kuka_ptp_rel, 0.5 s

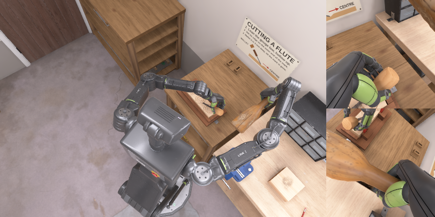R joints 98 32 -90 41 105 -94 -61, 594 -314 1093, -17 -35 -92, 27 88 -39, 0, tips 14 46 120, 21 46 124, 4 42 121, -12 47 122, -27 47 108. L joints 67 18 -74 94 61 -60 56, 472 -103 981, -28 -35 -89, -89 45 10, 32, tips 16 -22 124, 21 -70 125, 3 -68 126, -12 -64 121, -27 -65 109. Torso joints 479. Base. Camera -173 -203 2278, 33 26 -91, 59 -81 -2

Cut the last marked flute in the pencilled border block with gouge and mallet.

L: PTP_REL {A1 -0.21, A2 0.09, A3 0.03, A4 -0.29, A5 0.04, A6 0.23, A7 -0.42}
L: GRIP(17.1)
